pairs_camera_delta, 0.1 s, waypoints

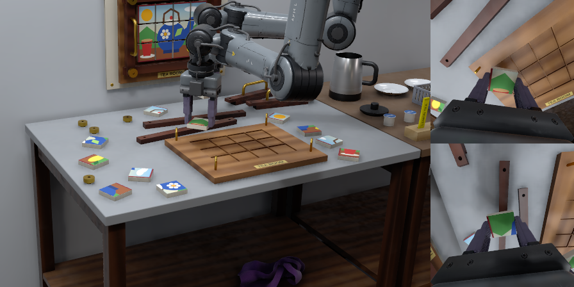R -27 -154 2055, -3 93 37, 61 31 -73, 52. L -39 -60 1840, -3 93 37, 96 14 -25, 52. Base. Camera 707, 3 -93 -37

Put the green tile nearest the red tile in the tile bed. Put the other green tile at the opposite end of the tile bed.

R: position x=+0 y=+1 z=+0 rotation rx=+0.0 ry=-0.2 rz=+0.5 grip=-10 | L: position x=+26 y=+19 z=-30 rotation rx=+0.7 ry=-31.2 rz=-12.5 grip=-10 | base forward=+0 left=+0 turn_left=+0.0
